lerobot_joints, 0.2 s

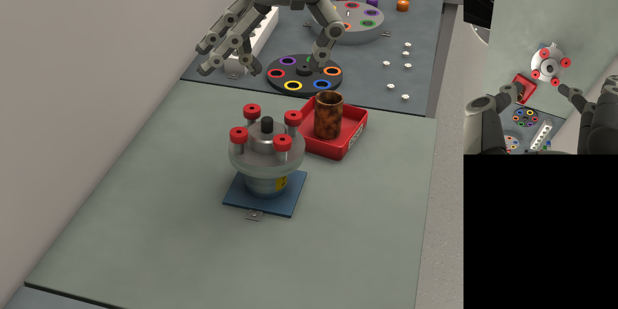R joints 16 8 2 100 -25 85 -58, 523 -117 245, -1 0 -100, 94 34 -1, 69, tips 0 -48 175, 30 122 160, 0 45 178, -30 124 157. Torso joints 666. Camera 325 706 711, 26 -75 -61, -95 -31 -2
{"j1.pos": 16.1, "j2.pos": 8.1, "j3.pos": 2.3, "j4.pos": 100.5, "j5.pos": -25.2, "j6.pos": 85.2, "j7.pos": -58.1, "grip.pos": 46, "thumb_x.pos": 0.0, "thumb_y.pos": -47.7, "thumb_z.pos": 175.5, "index_x.pos": 30.3, "index_y.pos": 121.6, "index_z.pos": 159.7, "middle_x.pos": 0.0, "middle_y.pos": 45.0, "middle_z.pos": 177.9, "ring_x.pos": -30.3, "ring_y.pos": 124.5, "ring_z.pos": 157.0, "t1.pos": 665.9}

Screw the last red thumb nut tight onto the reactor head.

{"done": true}
